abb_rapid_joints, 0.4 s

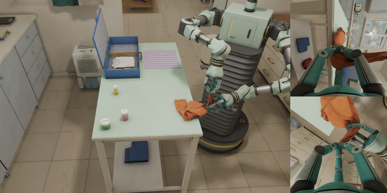R joints 99 11 -96 82 -126 92 95, 610 4 1016, 33 6 -94, -62 77 -17, 0, tips 0 -7 147, 6 6 148, -6 4 147. L joints 72 33 -114 102 -26 -43 -22, 597 14 881, 73 -63 -27, 50 23 84, 0, tips 0 7 148, 5 -1 148, -6 -1 149. Torso joints 376. Base. Camera 1645 231 1855, -63 -40 -66, -53 84 -1
T_ROB_R: MoveAbsJ [98.9,11.5,-96.1,82.3,-126.0,92.0,95.1], vmax, fine, tool0;
T_ROB_R: g_MoveTo 0.0;
T_ROB_R: Set_thumb [0.0,-7.2,146.9];
T_ROB_R: Set_index [6.1,6.1,147.5];
T_ROB_R: Set_middle [-6.2,4.4,146.8];
T_ROB_L: MoveAbsJ [71.8,33.0,-113.5,101.8,-25.9,-43.1,-22.5], vmax, fine, tool0;
T_ROB_L: g_MoveTo 0.0;
T_ROB_L: Set_thumb [0.0,6.8,148.2];
T_ROB_L: Set_index [4.6,-1.2,147.6];
T_ROB_L: Set_middle [-6.1,-0.6,148.7];
Set_torso [376.1];
Set_base [0.0,0.0,0.0];

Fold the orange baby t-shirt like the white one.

T_ROB_R: MoveAbsJ [98.4,12.3,-96.3,80.4,-125.9,91.0,93.0], vmax, fine, tool0;
T_ROB_R: g_MoveTo 45.8;
T_ROB_R: Set_thumb [0.0,23.7,123.4];
T_ROB_R: Set_index [-30.7,-17.7,109.9];
T_ROB_R: Set_middle [29.0,-17.0,110.4];
T_ROB_L: MoveAbsJ [68.1,34.7,-111.8,101.8,-32.5,-43.1,-19.9], vmax, fine, tool0;
T_ROB_L: g_MoveTo 55.6;
T_ROB_L: Set_thumb [0.0,-28.0,122.2];
T_ROB_L: Set_index [-33.7,19.4,107.6];
T_ROB_L: Set_middle [35.0,20.2,106.2];
Set_base [-0.1,0.0,0.0];
